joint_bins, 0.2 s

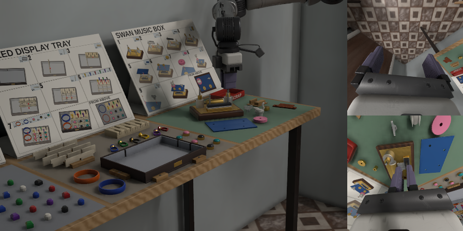R joints 44 80 -52 88 84 -82 -110, 437 -598 105, 0 1 -100, 90 43 0, 11. L joints 88 10 -82 91 88 -97 81, 497 -47 232, 0 0 -100, 0 -100 0, 94. Torso joints 368. Base. Camera 1999 -544 479, -95 -14 -29, -14 99 -3

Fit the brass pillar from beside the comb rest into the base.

129 124 128 124 126 127 127 0 128 128 128 128 128 128 128 255 128 128 128 128
